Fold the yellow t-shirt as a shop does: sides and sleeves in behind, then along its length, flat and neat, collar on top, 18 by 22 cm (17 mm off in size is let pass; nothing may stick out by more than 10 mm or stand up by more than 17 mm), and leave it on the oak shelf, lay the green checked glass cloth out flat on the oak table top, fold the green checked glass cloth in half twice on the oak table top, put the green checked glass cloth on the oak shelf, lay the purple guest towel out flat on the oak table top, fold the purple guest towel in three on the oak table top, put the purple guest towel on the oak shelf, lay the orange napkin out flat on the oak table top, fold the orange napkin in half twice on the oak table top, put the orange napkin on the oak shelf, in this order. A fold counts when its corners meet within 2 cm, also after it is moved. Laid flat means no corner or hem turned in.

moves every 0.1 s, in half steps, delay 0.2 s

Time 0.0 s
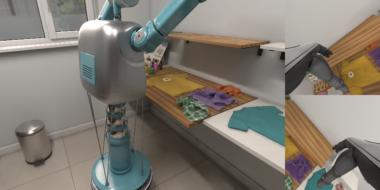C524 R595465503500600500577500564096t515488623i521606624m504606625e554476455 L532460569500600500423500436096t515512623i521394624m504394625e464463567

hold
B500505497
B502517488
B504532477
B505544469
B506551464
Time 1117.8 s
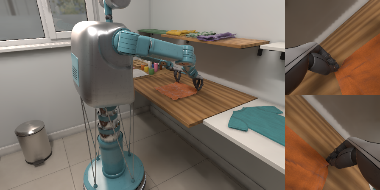C524 R596628558509599505586490550000t513547623i522549625m504548625e550549481 L569628606513599499414511450000t511458624i521456623m505450625e471564605

R501508498 L500508500503500502500
R501508498 L499508497503500502500
L499506497
R500502500 L500504500502500501500
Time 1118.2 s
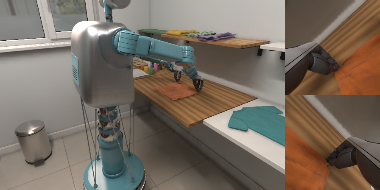C524 R596629558509599505586490550000t513547623i522549625m504548625e550550482 L569629606512599501414511451000t511458624i521456623m505450625e472564604

hold
hold
hold
Rt506529483i496479488m501491494 L502500501t508467483i497517490m500510495
R503500502t504510494i498494496m500504499 L503500502t505487493i499501498m500499498
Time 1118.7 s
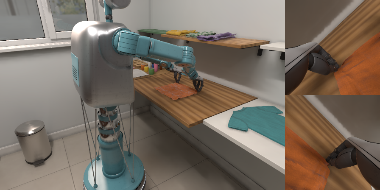C524 R596630558509599505586490550000t513547623i522549625m504548625e549551482 L569630606511599502414511451000t511458624i521456623m505450625e472565604

R505500503t502486501i500511500m500513501 L505498503502500501500t504510500i501483502m499487501
R505500503t500477502i499517501m499516501 L505498503t504518501i502477502m500483501
R504500500t501474503i499518500m500516501 L503500502502500501500t505520501i500476501m500483501
R504500500t500485501m500512500 L503500502t502513501i499486500m500491500
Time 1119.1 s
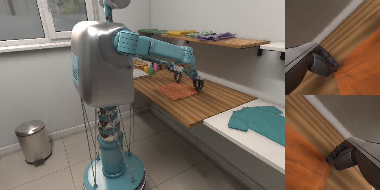C524 R597630558509599505586490550000t514543622i522556625m504555625e549551482 L569630607511599503414511451001t512461623i521447624m504442625e473564603

R505500503t500496500i499504499m500506500 L505500503502500501500t500504500i499496500m500497500
R505500503 L505498503m500501500
R506500501i500499500m500499500 L503500502502500501500t500498500
Rm500499500 L503500502t500499500
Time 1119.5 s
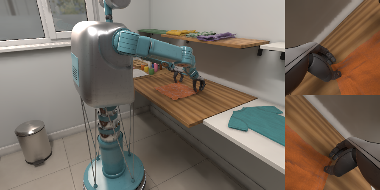C524 R598630559509599505586490550031t515524625i521570625m504570625e549551483 L570630607510599504414510451031t515477624i521430625m504430625e474564602

R503500502 L505500503
R505500503 L505500503502500501500
hold
hold
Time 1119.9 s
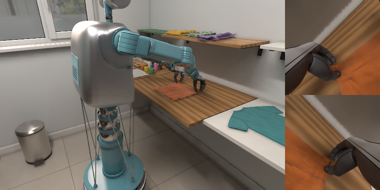C524 R599630559509599505586490550029t515524624i521569625m504569625e548552484 L571630608509599505414510451029t515475624i521431625m504431625e475564601

hold
R506498501 L504498505
R512494502501500498500 L509494508501500498500
R519486504 L515484513
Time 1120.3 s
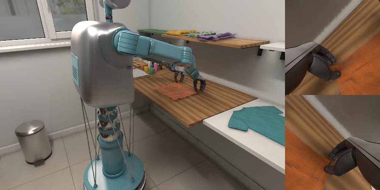C524 R599630559509599505586490550029t515524624i521569625m504569625e548552484 L571630608509599505413510451029t515475624i521431625m504431625e476563600

R523476504501500498500 L513476517501500498500
R516466500 L507466516
R506460494500500500500 L496460511
R501458487 L487458506499500502500
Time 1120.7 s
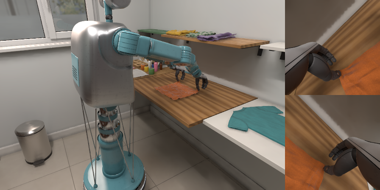C524 R603626560510599506586488550029t515524624i521569625m504569625e548551486 L574626611510599506414512451029t515475624i521431625m504431625e477562600

R493460484499500502500 L482462503
R485468478498500503500e520466465 L475468500498500503500
R479474472e520468461 L465476496
R475478467498500503500e518474457 L459478495e467490538
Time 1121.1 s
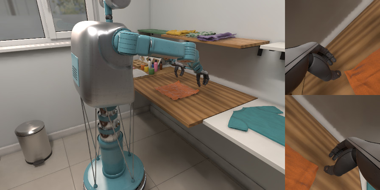C524 R603618557510599505586489550029t515524624i521569625m504569625e552545480 L571618612509599505413511451029t515475624i521431625m504431625e474559605

R473480466e515478458 L457480494498500503500
R472480468498500503500 L458480492
R472482468 L458482492498500503500
R474478469 L459480495
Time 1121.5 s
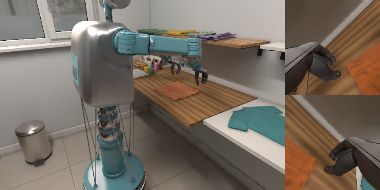C524 R597613550508600504586491550029t515524624i521569625m504569625e555539471 L562613611508600504413509451029t515475624i521431625m504431625e467557613

R474480469498500503500 L460480493498500503500
R474480469 L460480493
R476480470498500503500 L462480494
R481486477 L471486495499500502500
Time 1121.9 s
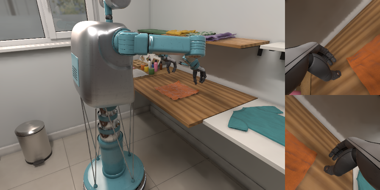C524 R591608543506600503586493550029t515524624i521569625m504569625e557536463 L554608609506600503413507451029t515475624i521431625m504431625e461556619

R487490486 L481492496
R495496493e500490496 L492496498499500502500
hold
hold
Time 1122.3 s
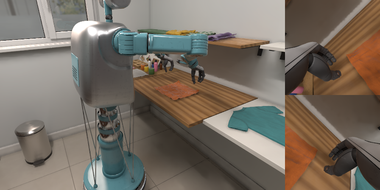C524 R588606539505600503586494550029t515524624i521569625m504569625e558533457 L548606608505600503413506451029t515475624i521431625m504431625e456555622

L500502500
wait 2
R501506507499500502500 L506504497499500502500
R499512513 L513510494
R499518522498500503500 L520518489498500503500
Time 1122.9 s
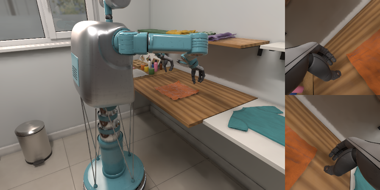C524 R588606539505600503587494550029t515524624i521569625m504569625e558532457 L548606608505600503413506451029t515475624i521431625m504431625e456555622

R499522530497500505500 L527524485497500505500
R499524534497500505500 L530526485497500505500
R497526533497500505500 L531526483498500503500
R498526531498500503500 L531526483498500503500
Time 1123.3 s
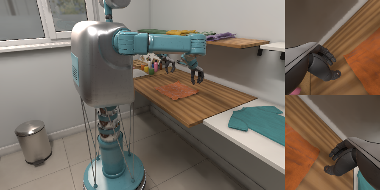C524 R588609543502600501587498550029t515524624i521569625m504569625e557535462 L552609606502600501413502451029t515475624i521431625m504431625e460556619

R501526531498500503500 L530526485497500505500
R502528529498500503500 L528526488497500505500
R507530525498500503500 L526528494
R512532519498500503500 L524532502499500502500
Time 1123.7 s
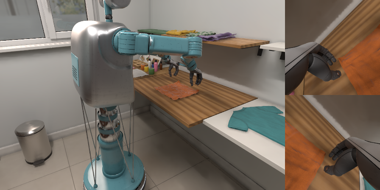C524 R587615550499600499587502550029t515524624i521569625m504569625e555539471 L558615603498600499413498451029t515475624i521431625m504431625e468558612

R517534514 L523534508
R521536512 L521534512499500502500
R521534512500500500500 L519536511
R519536511e482522531 L519536511
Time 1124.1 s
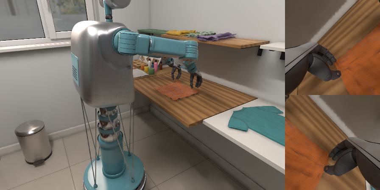C524 R589622554496600497587505550029t515524624i521569625m504569625e553544478 L563622603496600498413496451029t515475624i521431625m504431625e473560606

R517536510 L517536510
R512528507 L512528507
R507520504 L507520504
R503510502 L503510502
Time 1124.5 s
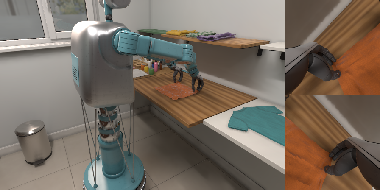C524 R594629557496600497587505550029t515524624i521569625m504569625e549549484 L567629605495600497413495451029t515475624i521431625m504431625e477562599

hold
hold
hold
R500494500 L499492502
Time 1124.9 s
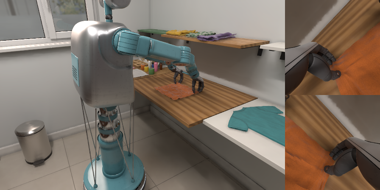C524 R595632557496600497587505550029t515524624i521569625m504569625e547551486 L568632605496600498413495451029t515475624i521431625m504431625e479562597

R498484499 L497484501e495490518
R495468497501500498500 L494468499501500498500e488486530
R491456492 L487456495502500497500e478486538
R478454483501500498500 L472454489e467490546
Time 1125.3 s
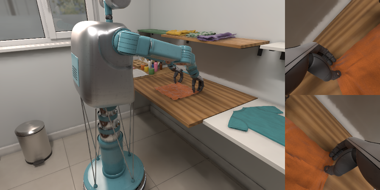C524 R594630557496600497587504550029t515524624i521569625m504569625e548550486 L568630605496600498413495451029t515475624i521431625m504431625e478561598

R466460474502500497500 L459462483501500498500e462494547
R461468471 L454468480501500498500e458496545
R460470470503500499500 L450470478501500498500
R456470468 L448470477
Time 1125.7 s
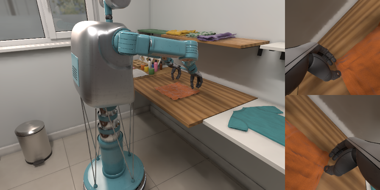C524 R589621553499600499587501550029t515524624i521569625m504569625e553543477 L562621603498600499413498451029t515475624i521431625m504431625e472559608

R456470468501500498500e511474460 L447472476499500497500
R453480469e508478470 L448480475
R451490470 L447488472501500498500
R446498469500500500500 L449498469
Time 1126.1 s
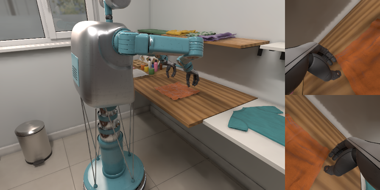C524 R580614546500600500587499550029t515524624i521569625m504569625e556538467 L550615598501600500413501450029t515475624i521431625m504431625e463559616

R443502470501500498500 L450502467
R442504472 L450506467500500500500
R442506472501500498500e500504484 L450506467e479506509
R442506472e500504488 L450506467501500498500e480504507
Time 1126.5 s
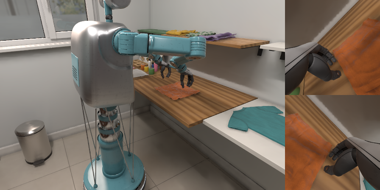C524 R568614540502600501587498550029t515524624i521569625m504569625e557537461 L539614591502600501413502450029t515475624i521431625m504431625e456560619

R444506473e499508490 L450506467
R444506473500500500500e498512492 L451506470
R450506474e499512495 L454506471500500500500
R464504482e499508497 L468502479
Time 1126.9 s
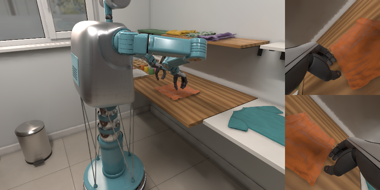C524 R556615534502600502587497550029t515524624i521569625m504569625e557538457 L529615584503600501413503450029t515475624i521431625m504431625e451562621

R478502490500500500500 L480502486
R490502494
hold
hold
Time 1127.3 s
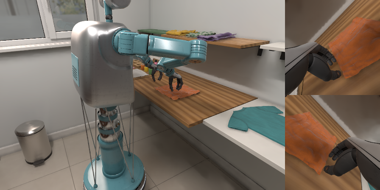C524 R549616531503600502587496550029t515524624i521569625m504569625e557540456 L522616580503600501413504450029t515475624i521431625m504431625e448564621

L501500498
hold
R500504500 L498506499
R497512501 L498514499
R497520501 L498520496
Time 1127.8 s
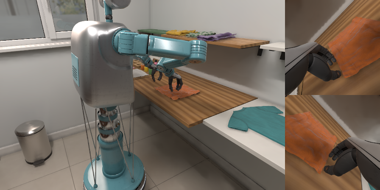C524 R549616530503600502587497550029t515524624i521569625m504569625e557541456 L522616580503600501413503450029t515475624i521431625m504431625e448564621

R498524499 L497522494
R497526498 L497526494
R496526500 L496526495
R496526500 L498524496
